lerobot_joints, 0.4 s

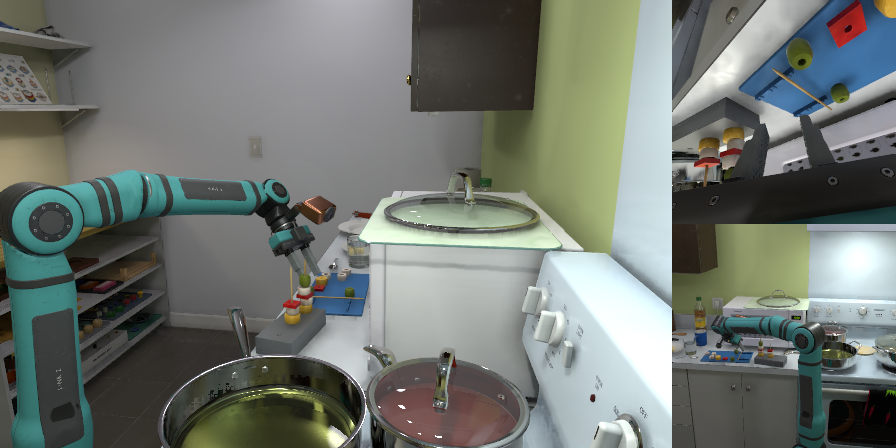R joints -53 -2 102 -38 82 97, 516 375 89, 49 -37 -79, 61 79 0, 37. Base. Camera 642 -783 491, -5 97 -23, 100 5 -2
{"j1.pos": -53.0, "j2.pos": -2.0, "j3.pos": 101.8, "j4.pos": -38.3, "j5.pos": 82.5, "j6.pos": 96.7, "grip.pos": 33, "forward.pos": 0.0, "left.pos": 0.0, "turn_left.pos": 0.0}

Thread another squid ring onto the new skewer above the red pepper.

{"j1.pos": -54.7, "j2.pos": 10.8, "j3.pos": 88.2, "j4.pos": -36.6, "j5.pos": 91.2, "j6.pos": 106.6, "grip.pos": 33, "forward.pos": 0.1, "left.pos": 0.2, "turn_left.pos": 0.0}
